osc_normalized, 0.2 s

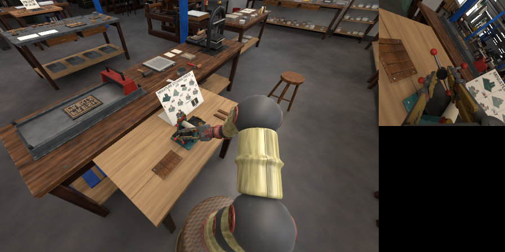R 563 -90 179, 65 62 -43, 66 -20 72, 28. Base. Head -29 48. Camera 45 151 898, 58 -32 -75, -48 -88 0

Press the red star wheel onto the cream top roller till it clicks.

[-0.083, -0.238, 0.044, 0.021, -0.205, -0.081, 1.00, 0.000, 0.000, 0.000, 0.000, 0.000]
